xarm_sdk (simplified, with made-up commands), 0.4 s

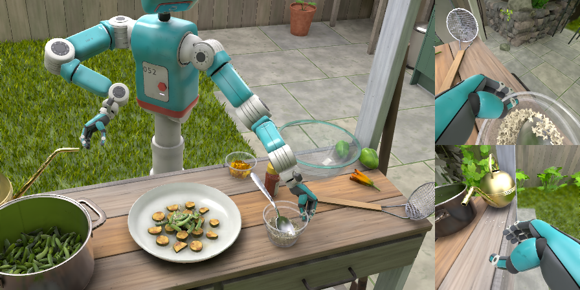R 355 -27 126, 64 52 -56, 52 -83 -17, 33, tips 10 9 82, 14 52 82, 3 52 83, -8 53 81, -18 54 72. L 289 577 68, 69 23 -69, 55 -79 28, 0, tips 11 -27 81, 14 -33 82, 3 -32 82, -8 -31 80, -17 -30 71. Camera 1240 726 919, -76 -33 -57, -43 90 6
right.set_servo_cartesian([355.4, -27.4, 125.9, -162.9, -53.9, 18.2])
right.set_gripper_position(436)
right.move_thumb(9.9, 9.5, 81.8)
right.move_index(14.1, 52.2, 82.3)
right.move_middle(2.9, 51.6, 82.8)
right.move_ring(-8.2, 52.6, 80.5)
right.move_little(-18.4, 53.7, 72.2)
left.set_servo_cartesian([289.3, 576.6, 67.9, 157.7, -42.0, 50.2])
left.set_gripper_position(0)
left.move_thumb(10.6, -26.9, 81.0)
left.move_index(14.2, -33.4, 82.2)
left.move_middle(2.9, -31.5, 82.2)
left.move_ring(-8.1, -30.6, 80.3)
left.move_little(-17.2, -30.0, 71.3)

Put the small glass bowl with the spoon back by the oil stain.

right.set_servo_cartesian([355.5, -27.3, 125.9, -162.9, -53.9, 18.1])
right.set_gripper_position(442)
right.move_thumb(10.0, 8.9, 82.0)
right.move_index(14.1, 52.7, 82.6)
right.move_middle(2.9, 51.7, 82.8)
right.move_ring(-7.9, 52.7, 80.4)
right.move_little(-17.7, 53.3, 72.0)
left.set_servo_cartesian([289.5, 576.9, 65.3, 157.3, -41.8, 50.5])
left.move_thumb(15.8, -59.1, 55.9)
left.move_index(11.2, -11.6, 66.2)
left.move_middle(3.8, -17.2, 71.6)
left.move_ring(-5.8, -20.8, 74.1)
left.move_little(-17.6, -29.0, 71.0)
